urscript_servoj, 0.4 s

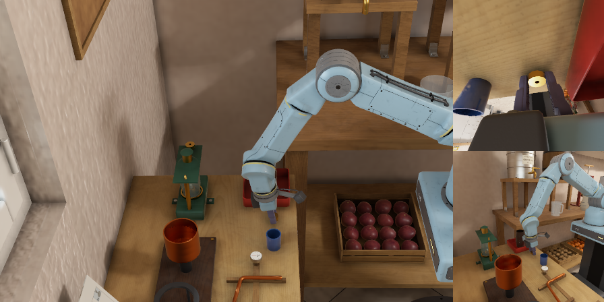R joints 4 58 3 94 -16 44 -10, 578 -22 18, -17 0 -98, 0 -100 0, 25. Torso joints 583. Camera 544 1181 1224, 10 -78 -62, -100 -7 -6
servoj([0.0729, 1.0172, 0.0495, 1.6348, -0.2810, 0.7757, -0.1802])
rq_move(166)
set_torso([0.583])

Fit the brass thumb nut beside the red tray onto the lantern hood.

servoj([0.0737, 0.9993, 0.0506, 1.6392, -0.2858, 0.7915, -0.1886])
rq_move(255)
